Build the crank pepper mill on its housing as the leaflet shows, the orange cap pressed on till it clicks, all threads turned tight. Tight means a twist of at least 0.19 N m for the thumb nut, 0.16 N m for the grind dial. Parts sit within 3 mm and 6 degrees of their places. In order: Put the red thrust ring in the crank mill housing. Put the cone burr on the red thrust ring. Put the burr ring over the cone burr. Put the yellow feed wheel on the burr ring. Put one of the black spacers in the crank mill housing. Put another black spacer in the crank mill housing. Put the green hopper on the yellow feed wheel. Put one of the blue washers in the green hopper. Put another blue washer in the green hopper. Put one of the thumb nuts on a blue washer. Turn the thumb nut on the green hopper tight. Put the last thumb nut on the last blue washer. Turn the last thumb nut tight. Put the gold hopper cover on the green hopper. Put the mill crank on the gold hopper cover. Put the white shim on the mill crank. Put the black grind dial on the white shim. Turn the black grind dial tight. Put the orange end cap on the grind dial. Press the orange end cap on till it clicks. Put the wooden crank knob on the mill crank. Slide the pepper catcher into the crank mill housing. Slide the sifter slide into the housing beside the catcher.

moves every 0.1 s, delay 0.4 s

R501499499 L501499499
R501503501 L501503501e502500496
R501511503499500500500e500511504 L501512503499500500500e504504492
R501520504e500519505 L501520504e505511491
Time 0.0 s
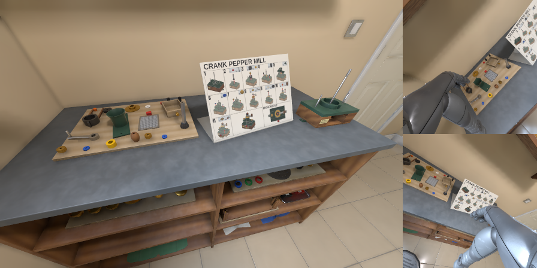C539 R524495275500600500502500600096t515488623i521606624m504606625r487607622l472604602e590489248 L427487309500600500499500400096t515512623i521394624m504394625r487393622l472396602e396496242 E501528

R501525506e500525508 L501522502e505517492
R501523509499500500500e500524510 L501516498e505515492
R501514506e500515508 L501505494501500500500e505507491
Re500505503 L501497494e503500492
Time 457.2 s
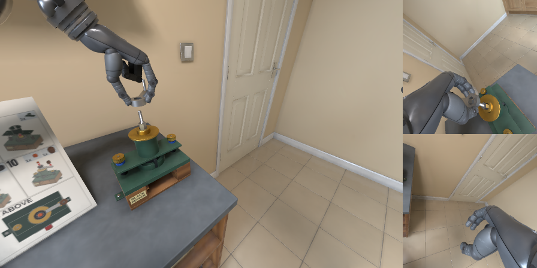C532 R581519295500600500500500600035t515521624i523572625m506572626r490540566l479539560e626526238 L464529331498600505420501440025t515473624i523433625m506433625r490458556l478458551e399525272 E500517

hold
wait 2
Lt502471490m500517493r500499499
hold
L499500499
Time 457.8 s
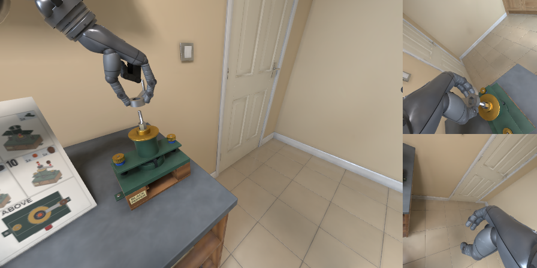C532 R581519295500600500500500600035t515521624i523572625m506572626r490540566l479539560e626526238 L464529331498600505420501440025t515473624i523433625m506433625r490458556l478458551e399525271 E500517

L499506499501499500500
L499513499
L499517499
L499517499
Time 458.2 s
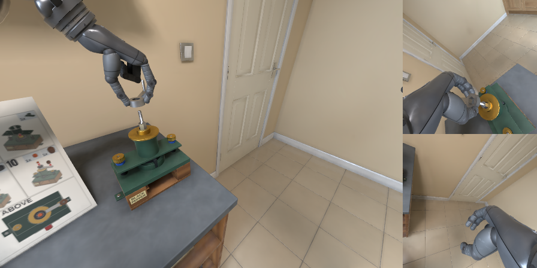C532 R581519295500600500500500600035t515521624i523572625m506572626r490540566l479539560e626526238 L464529331498600505420501440025t515473624i523434625m507433625r490457556l478458551e399525271 E500517

L500516499
L500512499
Lt503469489
L499501499
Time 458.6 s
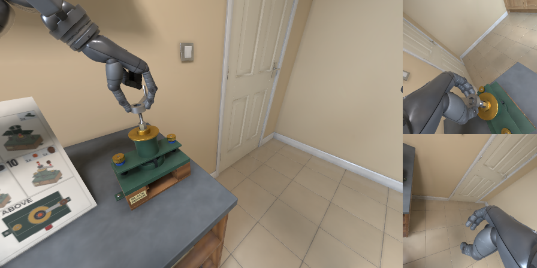C532 R581519295500600500500500600035t515521624i523572625m506572626r490540566l479539560e626526238 L464535331498600505420501440025t514473625i523434625m507434625r490457556l478458551e396529271 E500517

hold
hold
hold
L500500499501499501500
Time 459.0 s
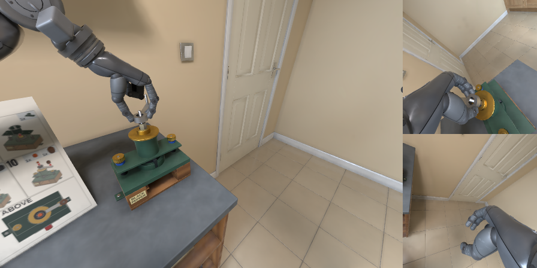C532 R581519295500600500500500600035t515521624i523572625m506572626r490540566l479539560e627526238 L464539331498600505420501440025t514473625i523434625m507434625r490457556l478458551e395531271 E500517

L500502499501498502500
L500503499501498502500
L500502499
L500502499
L499503498
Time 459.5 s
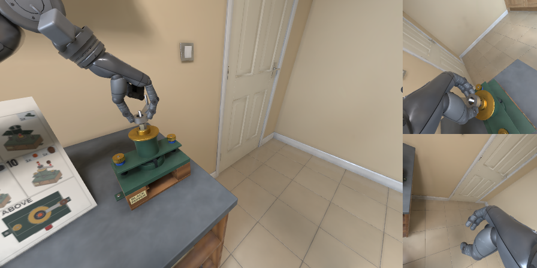C532 R581519295500600500500500600035t515521624i523572625m506572626r490540566l479539560e627526238 L464540331497600506421501439025t514473625i523434625m507434625r490457556l478458551e395531271 E500517

L499504498t504469489
L499504499
L500505499
L499505499
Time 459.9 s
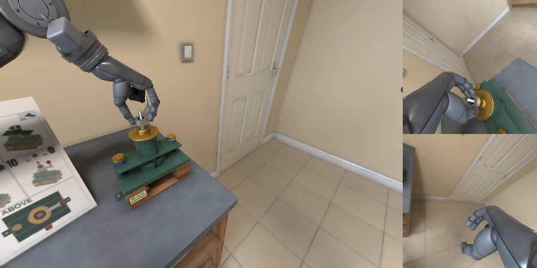C532 R581519295500600500500500600035t515521624i523572625m506572626r490540566l479539560e626526238 L464542331495600506422500438025t514473625i523434625m507434625r490457556l478458551e394531271 E500517

L499503499
hold
hold
L500498498500505500500
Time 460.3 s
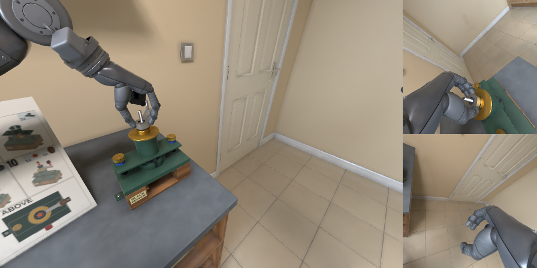C532 R581519295500600500500500600035t515521624i523572625m506572626r490540566l479539560e627526238 L464544331495600506422500438025t515473625i523434625m507434625r490457556l478458551e394532271 E500517

L500499498500510500500e502500502
L499499499500516500500
L499498499501518500500
L499498498501520500500
L499499498500521500500
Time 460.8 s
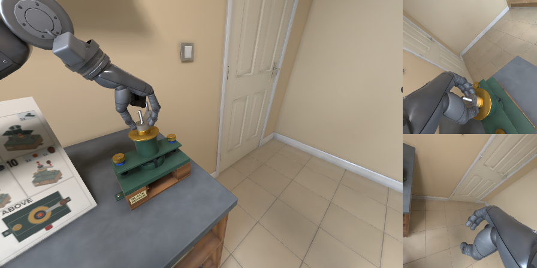C532 R581519295500600500500500600035t515521624i523572625m506572626r490540566l479539560e626526238 L464545331495600506420500439025t515473625i523434625m507434625r490457556l478458551e393533271 E500517

L499498498500521500500
L499499499500521500500t505470489m498517492
L499498498500521500500
L499499498500521500500
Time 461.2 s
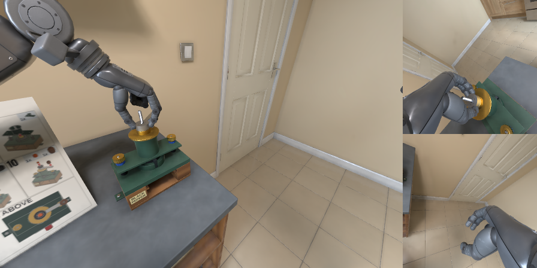C532 R581519295500600500500500600035t515521624i523572625m506572626r490540566l479539560e626526238 L464545331497600507409500460025t515473625i523434625m507434625r490457556l478458551e394535273 E500517

L499498498500521500500e514500510
L499498498500521500500
L499498498500520500500
L499498498500519500500
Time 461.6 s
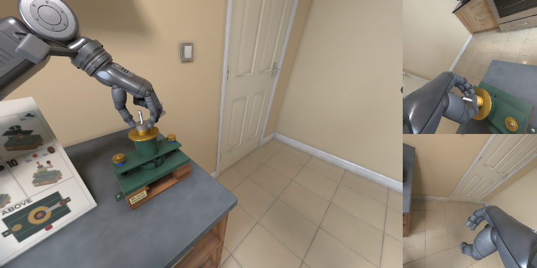C532 R581519295500600500500500600035t515521624i523572625m506572626r490540566l479539560e626526238 L464545331499600507400500491025t516473625i523434625m506434625r490457556l478458551e400537278 E500517

L499498498500515500500
L499499498500511500500
Lt502469489m499516493
hold
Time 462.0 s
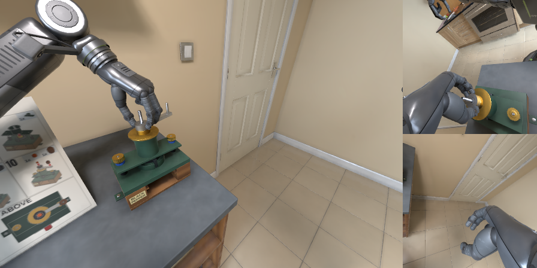C532 R581519295500600500500500600035t515521624i523572625m506572626r490540566l479539560e626526238 L464545330501600507401500516025t516474625i523434625m506434625r490457556l478458551e404537281 E500517

hold
Lt501484496i499507498m500508497
Lt501500500i500501500m501500500
Lt501501500i500499500m500499500
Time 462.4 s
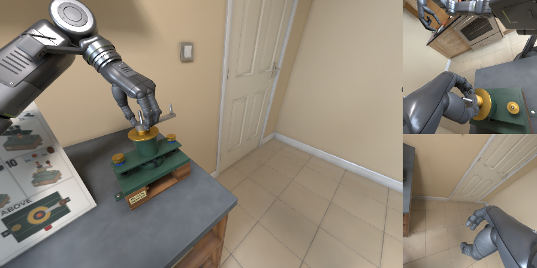C532 R581519295500600500500500600035t515521624i523572625m506572626r490540566l479539560e626526238 L464545330502600507405500532025t516474625i523434625m506434625r490457556l478458551e408537283 E500517

Lt501501500i500498500m500499500
Lt501501500i500498500m500498500
Lt500502500i500497500m500498500
Lt500509499i500492500m500491499r500501504l501502502
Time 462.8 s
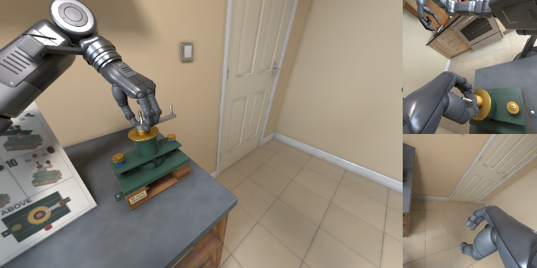C532 R581519295500600500500500600035t515521624i523572625m506572626r490540566l479539560e626526238 L464545330502600507405500532026t516475625i523433625m506434625r490457556l478458551e408537283 E500517

Lt499507499i500493500m500493499r500501503l500501503
Lt499504500i500496500m500495500r500502507l501502506
Lr500501504l500500504
L499494499l500501502
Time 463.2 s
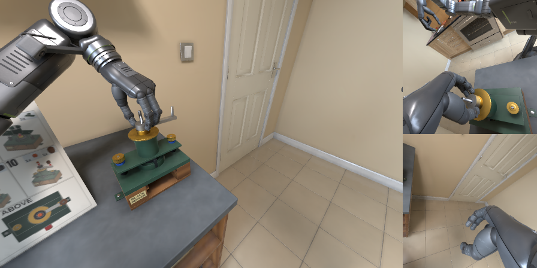C532 R581519295500600500500500600035t515521624i523572625m506572626r490540566l479539560e626526238 L464545330502600507405500532031t516477625i523430625m506431626r490457556l478458551e408537283 E500517

L500484499r500500502l500500502
L500480499e509486499
Lr500500502
Lr500500502l500500501
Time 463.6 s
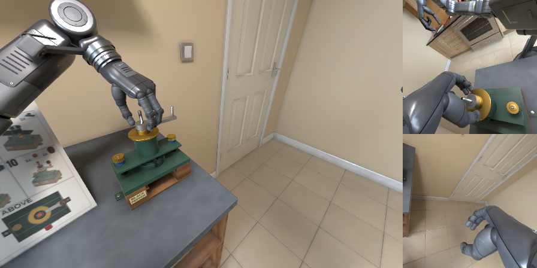C532 R581519295500600500500500600035t515521624i523572625m506572626r490540566l479539560e626526238 L464545330502600507405500532044t515483625i523424625m506424625r490459562l478460556e408537283 E500517

L499500499l500500501
Lr500500502
hold
Lt500503500i500496501m500504498
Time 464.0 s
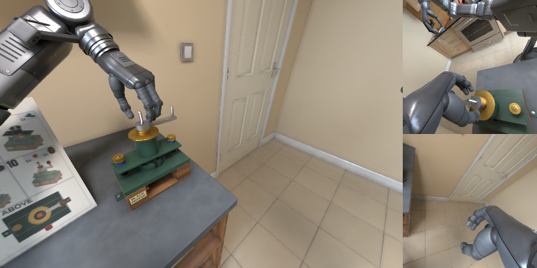C531 R581519295500600500500500600035t515521624i523572625m506572626r490540566l479539560e626526239 L464540331502600507405500532044t515483625i523424625m506424625r490459564l478460558e410533283 E500517

Lt500512501i498486502m499517488
Lt500522500i495479501m499530468
Lt500525498i495478498m500526458l501501501
Lt500519497i494484496m501515466
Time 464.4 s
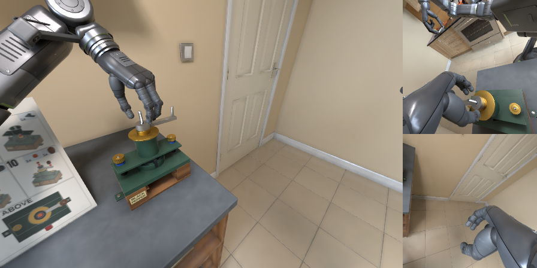C532 R581519295500600500500500600035t515521624i523572625m506572626r490540566l479539560e626526238 L464540331502600507405500532044t515483625i523424625m506424625r490459566l478460559e410533283 E500517

Lm501504480
Lm501501492
Lm500500496
L499499499
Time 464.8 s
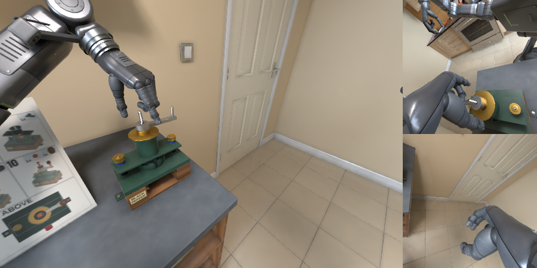C532 R581519295500600500500500600035t515521624i523572625m506572626r490540566l479539560e626526238 L464540331502600507405500532063t515506625i518401626m505455588r490459566l479461559e410533283 E500517

hold
hold
hold
hold
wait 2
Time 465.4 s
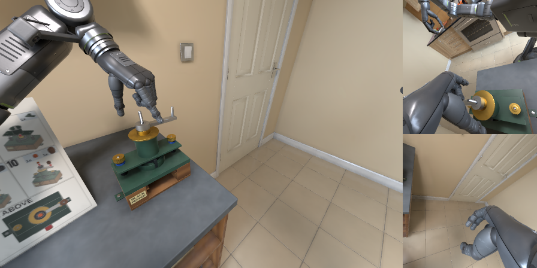C532 R581519295500600500500500600035t515521624i523572625m506572626r490540566l479539560e626526238 L464540331502600507405500532070t515512623i515397625m506457575r490459566l479461560e410533283 E500517

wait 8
L498497499t500497501i500501500
L495488498500499500500t500489502i500506501
L490479496500496500500t500484501i499511500
L478478492499490500500t500486498
L465484488498485500500t500490493i500504498
L455488486497481500500t500490487i500506491
L453488486497480500500t501490485i501511483e468498478
L455488486496480500500t501490488i501511483e471497476
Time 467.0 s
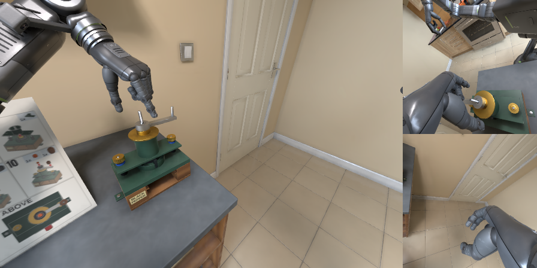C532 R581519295500600500500500600035t515521624i523572625m506572626r490540566l479539560e626526238 L460534330502600506403500526049t515497624i515410626m506457575r490459566l479461560e409530281 E500517

L455488486496480500500i501509490e473497475
L456487486497481500500t500497498i501503497
L455487486497480500500t500496500i500504500
L456488486497480499500t500496499i500503499m500500499r500500499l500500499
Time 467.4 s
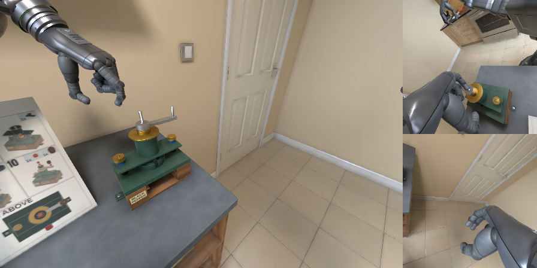C532 R581519295500600500500500600035t515521624i523572625m506572626r490540566l479539560e627526238 L445530325501600503400500503033t516486610i515420614m506457575r490459566l479461560e400530275 E500517

L455488487497480499500t500499500i500502500l500500499
L456488487497481499500t500498499i500503499
L458489487497482500500t500493498i501509497m500500497r500500497l500499498
L465490488498485500500t500501500i500501500m500500501r500500501l500500501
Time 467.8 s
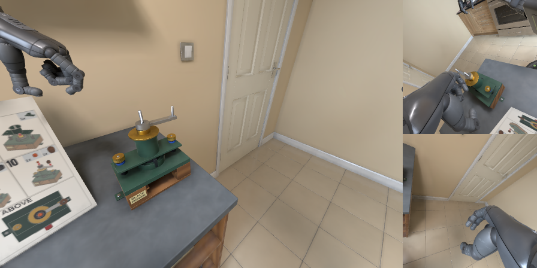C532 R581519295500600500500500600035t515521624i523572625m506572626r490540566l479539560e627526239 L427525320501600498403501476024t516480607i516426608m506457575r490459566l479461560e390529266 E500517

L474492491498489500500t501502501i500497501l500500501e495496489
L487495495499494500500i499495502e497496492
hold
L500499499
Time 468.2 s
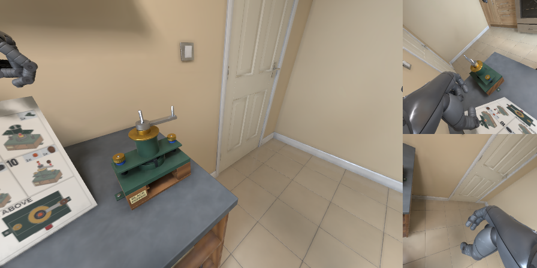C532 R581519295500600500500500600035t515521624i523572625m506572626r490540566l479539560e627526239 L410521315503600495412500452016t516475605i517432606m506457572r490459564l479461558e384529258 E500517

R501500499
hold
hold
hold
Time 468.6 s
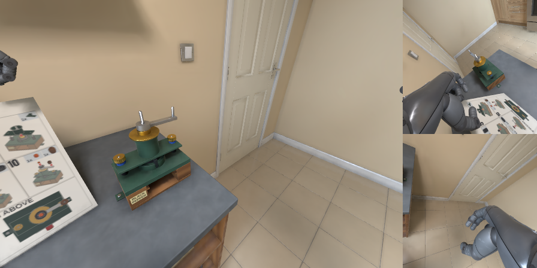C531 R581519295500600500500500600035t515521624i523572625m506572626r490540566l479539560e627526239 L405520313504600494416500445022t517479607i517428608m506457575r490460566l479461559e382529255 E500517

L502498499
hold
L502499499
hold
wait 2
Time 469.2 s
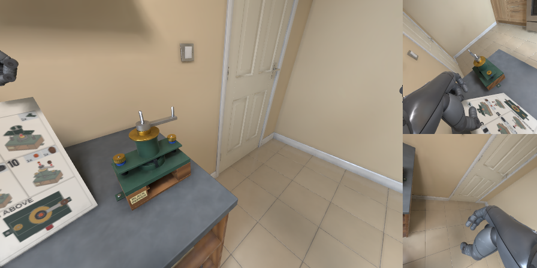C531 R581519295500600500500500600035t515521624i523572625m506572626r490540566l479539560e627526239 L405520314504600494416500445022t517479607i517428608m506457575r490460566l479461559e382528255 E500517

B498503500
B491511500
B481522500
B472534500
B465543500
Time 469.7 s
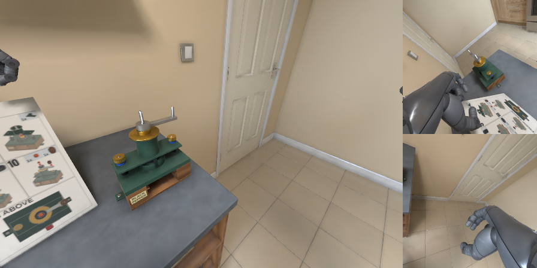C531 R581519295500600500500500600035t515521624i523572625m506572626r490540566l479539560e627526238 L406520314504600494416500445022t517479607i517428608m506457575r490460566l479461559e382529255 E500517

B461548500
B460548500
B462546500
B468539500
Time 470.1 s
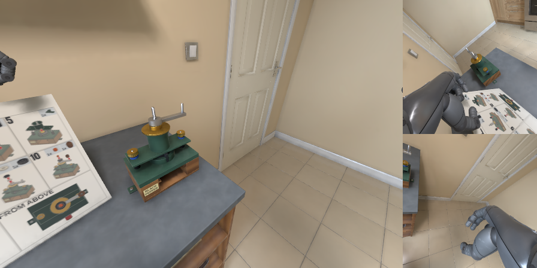C532 R581519294500600500500500600035t515521624i523572625m506572626r490540566l479539560e628526239 L405519313504600494416500445022t517479607i517428608m506457575r490460566l479461559e383528256 E500517

B474531500
B484519500
B493509500
hold
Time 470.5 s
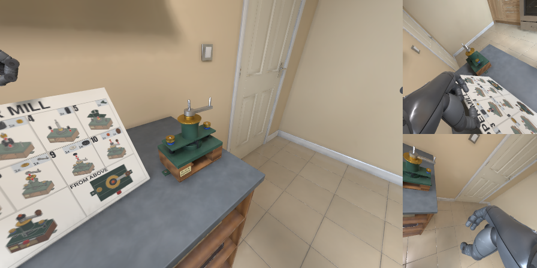C531 R581519296500600500500500600035t515521624i523572625m506572626r490540566l479539560e627526239 L406520314504600494416500445022t517479607i517428608m506457575r490460566l479461559e383529256 E500517

hold
hold
hold
hold
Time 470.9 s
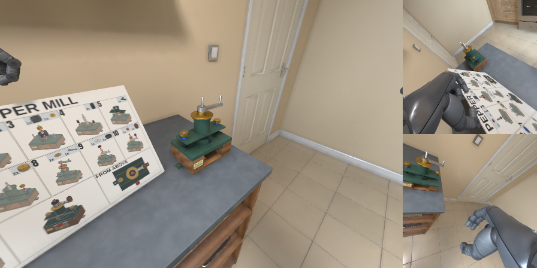C531 R582519296500600500500500600035t515521624i523572625m506572626r490540566l479539560e628526239 L406520314504600494416500445022t517479607i517428608m506457575r490460566l479461559e383529256 E500517

hold
hold
hold
hold
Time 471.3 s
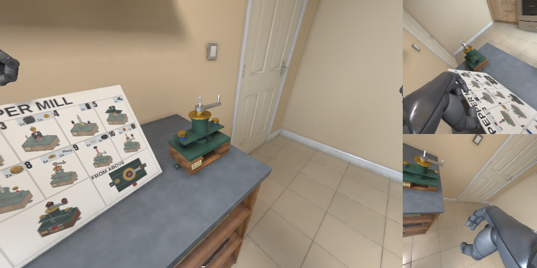C531 R581519295500600500500500600035t515521624i523572625m506572626r490540566l479539560e627526239 L405520314504600494416500445022t517479607i517428608m506457575r490460566l479461559e382529255 E500517

hold
L489499495500495499500
L477499492499490499500
L464499488499485498500
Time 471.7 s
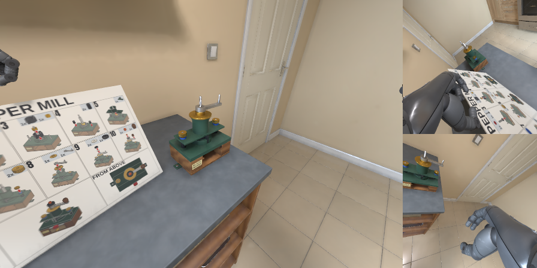C531 R581519295500600500500500600035t515521624i523572625m506572626r490540566l479539560e627526239 L406520314504600494416500445022t517479607i517428608m506457575r490460566l479461559e382529255 E500517

L457499485498482497500
L453499484498479497500
L453499484498479497500e489499479
L453498485499479498500e491497479
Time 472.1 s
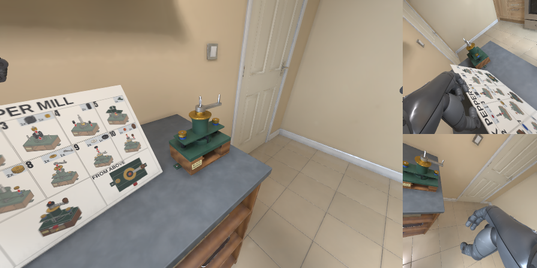C531 R581519295500600500500500600035t515521624i523572625m506572626r490540566l479539560e627526239 L398520311506600493423501436022t517479607i517428608m506457575r490460566l479461559e380530252 E500517

L453498484499479498500e493497481
L453499484498479498500e496497485
L453501484498479497500e496495487
L454504485498480497500
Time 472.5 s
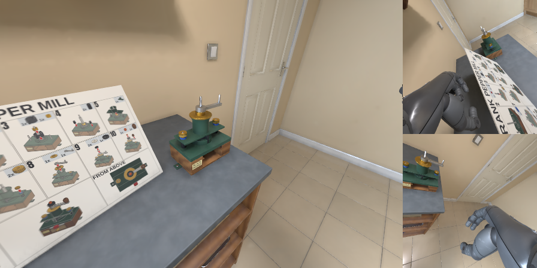C531 R581519296500600500500500600035t515521624i523572625m506572626r490540566l479539560e627526239 L380520306513599494444502417022t517479607i517428608m506457575r490460566l479461559e375531244 E500517

L453509484499479498500
L454517484499479498500
L454526483500479498500
L455535484500481497500
